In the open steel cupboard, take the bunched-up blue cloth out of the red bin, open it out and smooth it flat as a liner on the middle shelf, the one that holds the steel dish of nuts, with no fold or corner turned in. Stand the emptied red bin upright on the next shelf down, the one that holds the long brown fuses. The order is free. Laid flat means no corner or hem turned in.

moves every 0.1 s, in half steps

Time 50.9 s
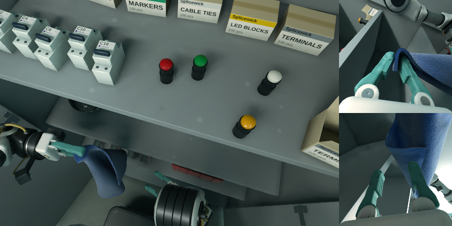C566 R483703275416504554446500416040e505625250 L449634282599500484499600491002e414592225

hold
hold
hold
hold
hold
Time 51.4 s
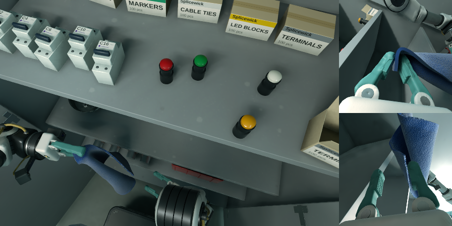C566 R483703275415503552448500415040e505625250 L449634282599500484499600491002e414592225

hold
hold
hold
hold
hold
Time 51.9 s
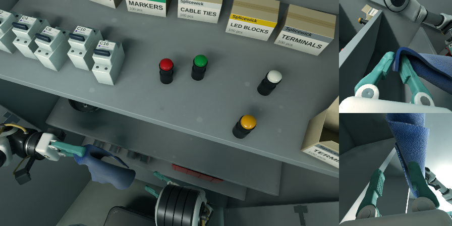C566 R483703275415503552448500415040e505625250 L449634282599500484499600491002e414592225

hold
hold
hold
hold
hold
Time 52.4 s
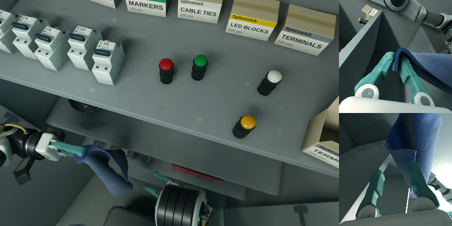C566 R483703275415503552448500415040e505625250 L449634282599500484499600491002e414592225

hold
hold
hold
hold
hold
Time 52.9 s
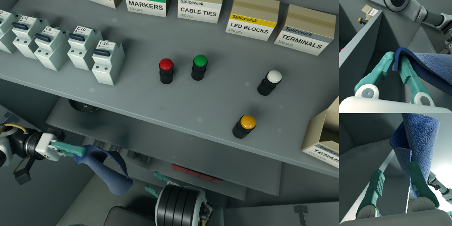C566 R483703275415503552448500415040e505625250 L449634282599500484499600491002e414592225

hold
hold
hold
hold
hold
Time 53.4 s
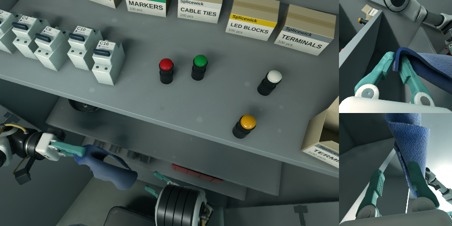C566 R483703275415503552448500415040e505625250 L449634282599500484499600491002e414592225

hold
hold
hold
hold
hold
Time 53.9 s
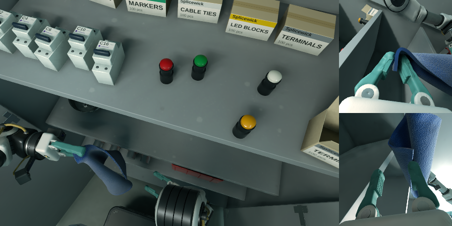C566 R483703275415503552448500415040e505625250 L449634282599500484499600491002e414592225

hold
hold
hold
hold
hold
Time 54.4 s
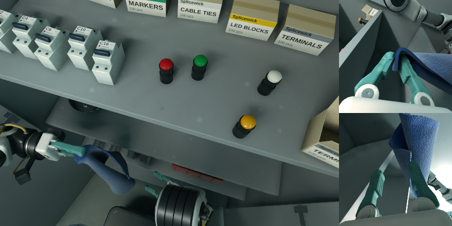C566 R483703275415503552448500415040e505625250 L449634282599500484499600491002e414592225

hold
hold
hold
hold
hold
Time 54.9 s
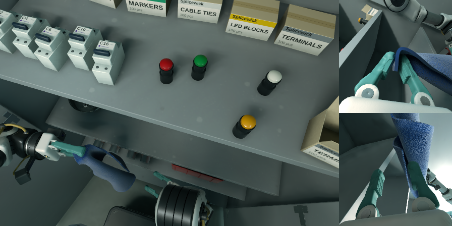C566 R483703275415503552448500415040e505625250 L449634282599500484499600491002e414592225

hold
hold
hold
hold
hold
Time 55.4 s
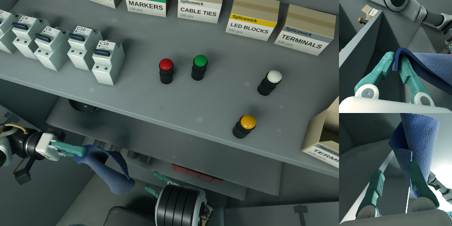C566 R483703275415503552448500415040e505625250 L449634282599500484499600491002e414592225

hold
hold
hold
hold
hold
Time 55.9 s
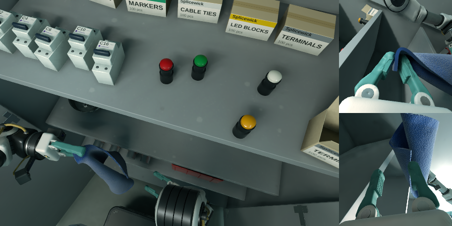C566 R483703275415503552448500415040e505625250 L449634282599500484499600491002e414592225

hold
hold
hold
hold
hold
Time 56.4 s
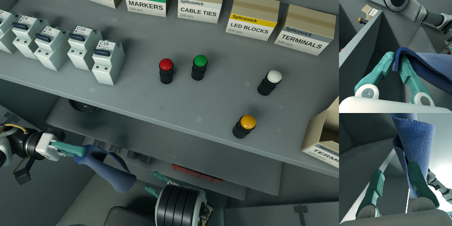C566 R483703275415503552448500415040e505625250 L449634282599500484499600491002e414592225

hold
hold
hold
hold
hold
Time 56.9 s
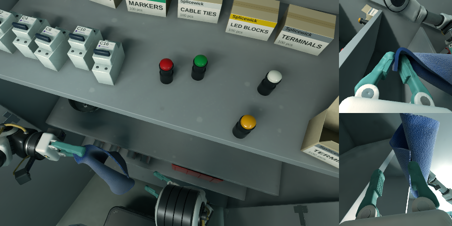C566 R483703275415503552448500415040e505625250 L449634282599500484499600491002e414592225

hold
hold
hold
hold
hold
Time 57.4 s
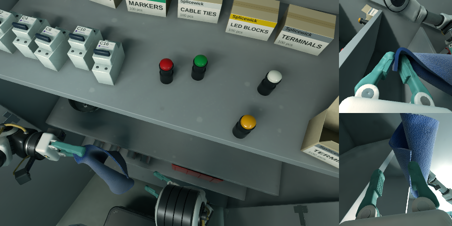C566 R483703275415503552448500415040e505625250 L449634282599500484499600491002e414592225

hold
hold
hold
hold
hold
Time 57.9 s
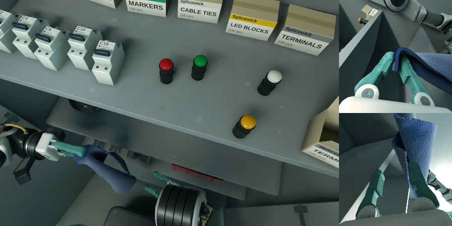C566 R483703275415503552448500415040e505625250 L449634282599500484499600491002e414592225

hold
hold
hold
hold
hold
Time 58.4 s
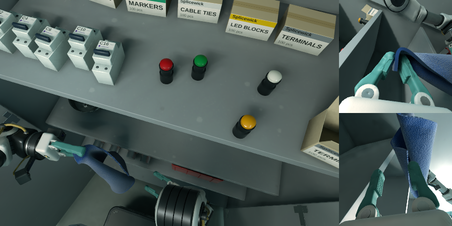C566 R483703275415503552448500415040e505625250 L449634282599500484499600491002e414592225

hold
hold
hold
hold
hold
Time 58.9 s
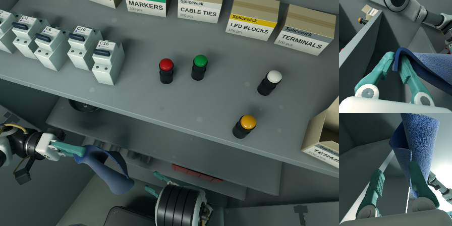C566 R483703275415503552448500415040e505625250 L449634282599500484499600491002e414592225

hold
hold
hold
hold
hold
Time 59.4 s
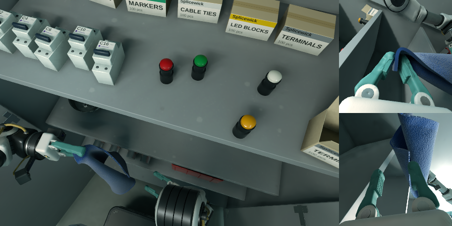C566 R483703275415503552448500415040e505625250 L449634282599500484499600491002e414592225

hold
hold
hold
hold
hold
R475466511500500500492
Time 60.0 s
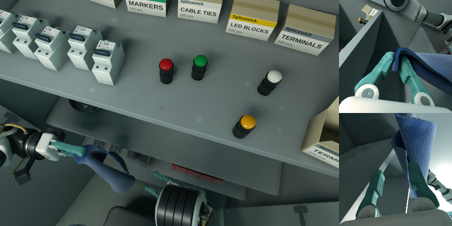C566 R483703275415503552448500415040e505625250 L449634282599500484499600491002e414592225

R452432523502502502500
R435410529
R435410529502504502500
R437414530502502502500
R439420530504502503500
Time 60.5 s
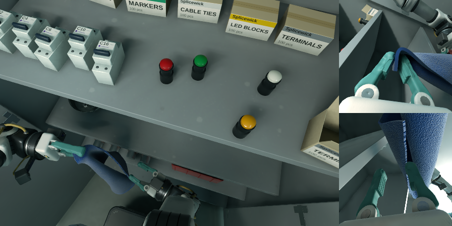C566 R469685282416502554446500416032e499608237 L449634282599500484499600491002e414592225

R438434532502502502500
R440448533502502502500
R442466535
R446484532502502500482
R470518518500506500500
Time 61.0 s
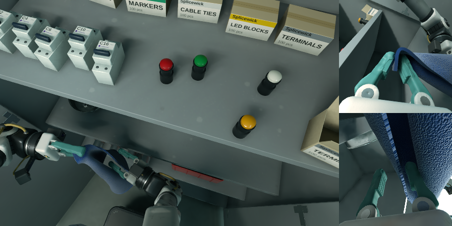C566 R455674290416500555445500416032e495603229 L449634282599500484499600491002e414592225

R494550499500510500500
R511570486500514500500
R516572483500514500500
R515566485500514500500
R515564485500514500500e486550546
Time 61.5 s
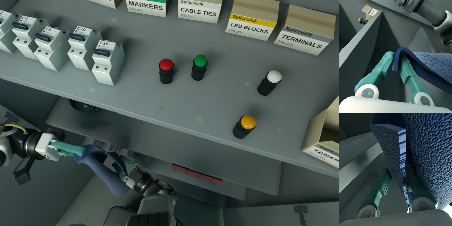C566 R456688289422500562438500422014e493611239 L449634282599500484499600491002e414592225

R515562485500514500500e485552544
R513558484500512500500
R510538490500508500500
hold
hold
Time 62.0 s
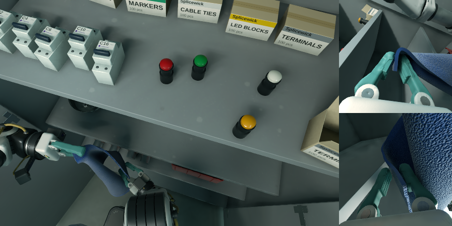C566 R458699286427500568432500427014e490621247 L449634282599500484499600491002e414592225

hold
hold
hold
hold
hold
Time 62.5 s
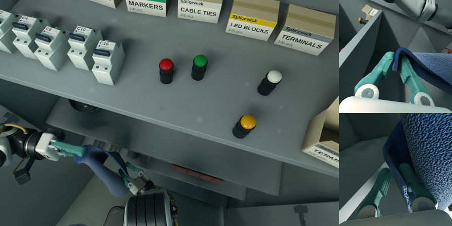C566 R458699286427500568432500427014e490621246 L449634282599500484499600491002e414592225

hold
hold
R509500486
R516502473500500500493
R515502475500500500493
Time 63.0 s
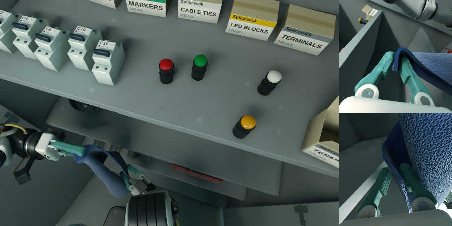C566 R460699283427500568432499427014e491621247 L449634282599500484499600491002e414592225

R509500487500500500493
hold
R500498498500500500495
hold
hold
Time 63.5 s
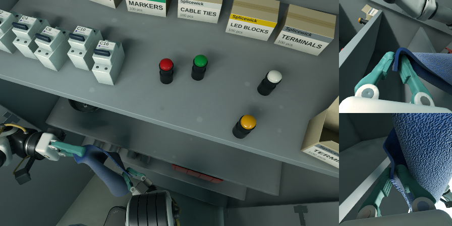C566 R461700283427500568432500427002e491621247 L449634282599500484499600491002e414592225

hold
hold
hold
hold
hold
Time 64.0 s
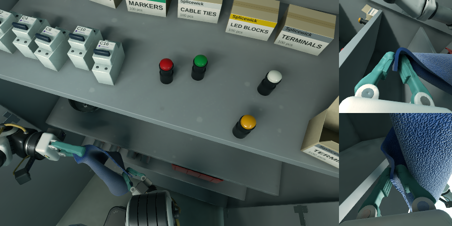C566 R461700283427500568432500427002e491621247 L449634282599500484499600491002e414592225

hold
R528476492499496496500 L500498498534500495500
R556454485496492491500 L500498498568500489500
R575438481492490488500 L503498496591500486500
R578438479490488488500 L503498496593498484500
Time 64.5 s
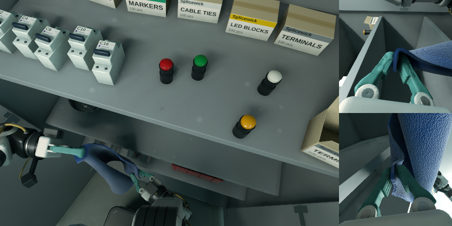C566 R471692280424507565435501424002e495613241 L449634282599500484505595532002e414592225

R577438481492488488500 L500498498593498484500
R577438481492488488500 L500498498593500484500
R577436481492488490500 L500498498595500485500
R578436479490488490500 L501498496593500484500
R578438479490488488500 L500498498593500484500
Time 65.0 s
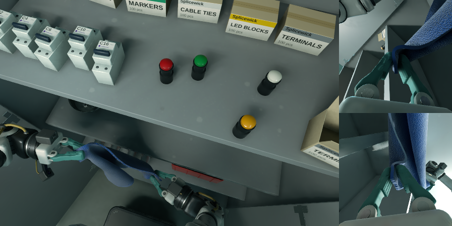C566 R488678276420518557442500418002e503599223 L449634282599500484514546588002e414592225

R575440481493488486500 L502500498591500486500
R567454483499488484500 L510516500574502497500
R560468486506488479500 L520534502553502511500
R554478487513490476500 L528546504539502520500
R551482488515490477500 L529548506534502521500
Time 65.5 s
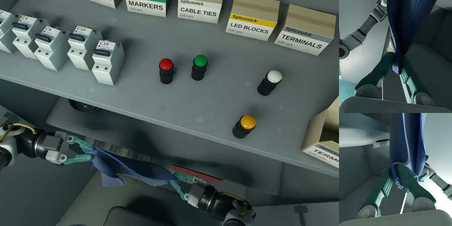C566 R503669273419530551450511414002e507595211 L453640283598511484516499599002e415592225

R549482488515490477500 L529548506534502521500
R549482488513490476500 L527548506534502521500
R548482487513490476500 L527548506534502523500
R549482488513490476500 L527548506534502523500
R549482488513490476500 L527546506536502522500
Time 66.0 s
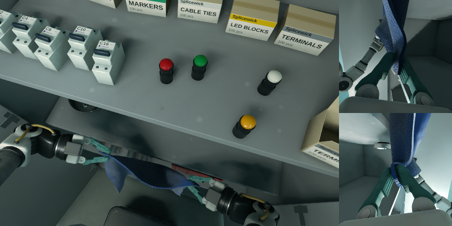C566 R515665270422539548461529412002e508594208 L460652285594532488521476595002e415592225

R549482488513490476500 L527546506536502522500
R549482488513490476500 L527546506536502522500
R545484489513490478500 L525544507532500521500
R530488492509494486500 L517530506521500515500
R513494497506498493500
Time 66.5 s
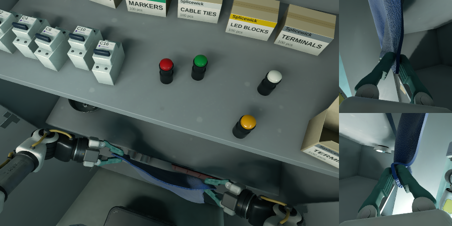C566 R525662268425547547473542413002e509594207 L466662287588548496527458587002e416592224

hold
hold
L498498498
hold
hold
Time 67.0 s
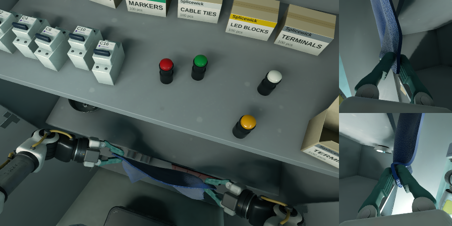C566 R525662268426548547473543414002e509594206 L466662287588548496527458587002e416592224

hold
hold
hold
hold
hold
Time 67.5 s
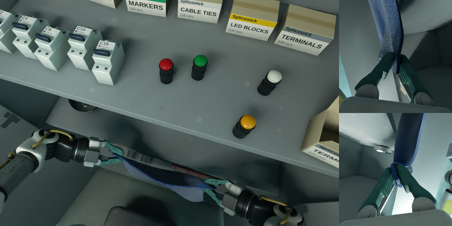C566 R525662268426548547473543414002e509594206 L466662287588548496527458587002e416592224

hold
hold
hold
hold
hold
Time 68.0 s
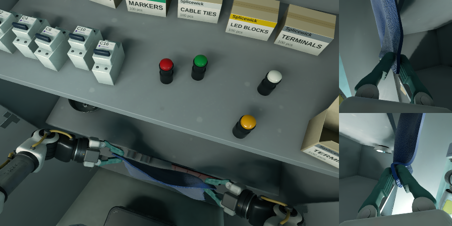C566 R525662268426548547473543414002e509594206 L466662287588548496527458587002e416592224

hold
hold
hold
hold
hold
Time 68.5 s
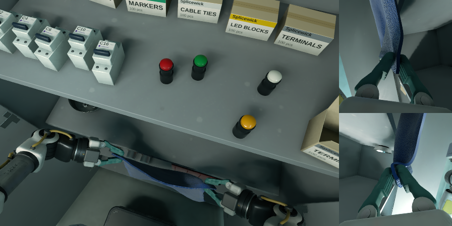C566 R525662268426548547473543414002e509594206 L466662287588548496527458587002e416592224

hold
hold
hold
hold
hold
